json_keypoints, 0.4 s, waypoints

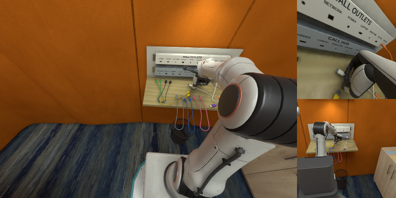R 644 -162 893, 6 2 -100, 83 -56 4, 0, tips 25 56 154, 27 75 156, 9 62 97, -14 58 87, -30 57 78. Base. Camera 20 161 1418, 67 4 -74, 7 -100 0
{"arm": {"points": [635.8, -164.7, 1012.5, 635.3, -156.2, 892.4, 651.9, -167.3, 893.2], "thumb": [24.6, 55.5, 154.4], "index": [26.7, 75.0, 156.1], "middle": [8.8, 62.1, 97.5], "ring": [-13.8, 58.2, 86.5], "little": [-30.4, 57.2, 78.5]}, "base": [0.0, 0.0, 0.000]}

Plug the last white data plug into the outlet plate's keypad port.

{"arm": {"points": [629.0, -164.4, 1018.5, 635.3, -154.2, 898.7, 648.1, -169.5, 899.8], "thumb": [25.6, 62.5, 151.0], "index": [27.8, 68.4, 152.8], "middle": [9.1, 63.1, 93.4], "ring": [-14.1, 59.7, 82.4], "little": [-29.7, 58.6, 74.7]}, "base": [0.1, 0.0, 0.000]}
